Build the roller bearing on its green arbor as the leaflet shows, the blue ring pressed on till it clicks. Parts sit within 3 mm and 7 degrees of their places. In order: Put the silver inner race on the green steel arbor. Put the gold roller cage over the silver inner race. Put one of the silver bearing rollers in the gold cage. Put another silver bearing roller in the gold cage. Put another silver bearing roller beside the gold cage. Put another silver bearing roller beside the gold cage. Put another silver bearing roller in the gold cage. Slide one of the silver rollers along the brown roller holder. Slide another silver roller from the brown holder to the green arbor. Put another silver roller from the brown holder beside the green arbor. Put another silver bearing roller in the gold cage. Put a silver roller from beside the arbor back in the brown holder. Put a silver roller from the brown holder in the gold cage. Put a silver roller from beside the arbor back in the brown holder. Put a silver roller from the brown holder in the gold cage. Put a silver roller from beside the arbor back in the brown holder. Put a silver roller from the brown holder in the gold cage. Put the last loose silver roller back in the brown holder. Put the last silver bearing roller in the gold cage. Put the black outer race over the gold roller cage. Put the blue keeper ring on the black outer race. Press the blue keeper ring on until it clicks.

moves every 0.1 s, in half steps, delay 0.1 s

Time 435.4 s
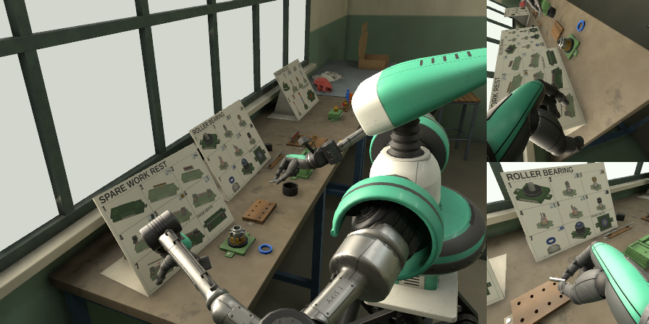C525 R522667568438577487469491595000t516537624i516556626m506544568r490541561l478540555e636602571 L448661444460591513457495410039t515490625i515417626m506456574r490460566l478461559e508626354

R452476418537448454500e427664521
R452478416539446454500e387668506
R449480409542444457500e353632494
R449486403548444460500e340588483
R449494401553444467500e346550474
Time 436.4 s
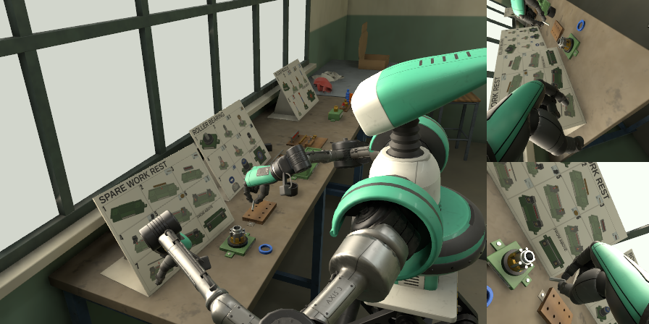C525 R499662522489591540402482513000t516537624i516556626m506544568r490541561l478540555e579645565 L448661444460591513457494410039t515490625i515417626m506456574r490460566l478461559e508626354

R467524423549452499500
R474522440541462499500
R482526464527476499500
R490532488512486500500t500505499i501494498
R493534503
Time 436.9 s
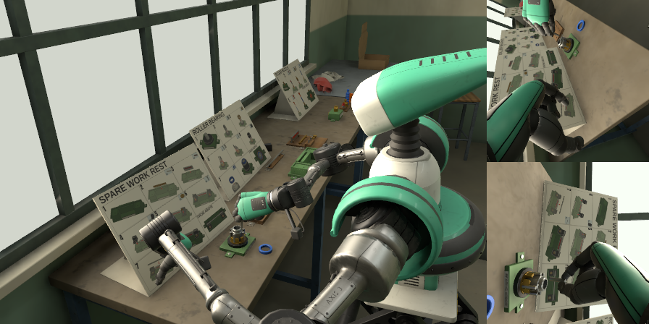C525 R490669505469567567406489468000t516537624i516555626m506544568r490541561l478540555e565646557 L448661444460591513457495410039t515490625i515417626m506456574r490460566l478461559e508626354

R496534509500498500500
R496530509
R498528510
R499516506
hold
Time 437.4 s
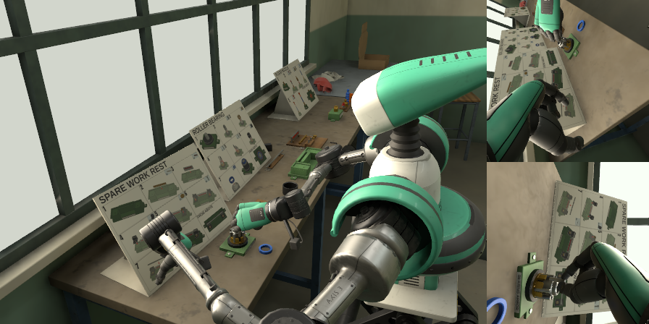C525 R489676507468567567406489467000t516537625i517555626m506544568r490541561l478540555e568648558 L448661444460591513457495410039t515490625i515417626m506456574r490460566l478461559e508626354

R500500500
hold
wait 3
R499502504501500494500
R499504508504500491500
R497504508
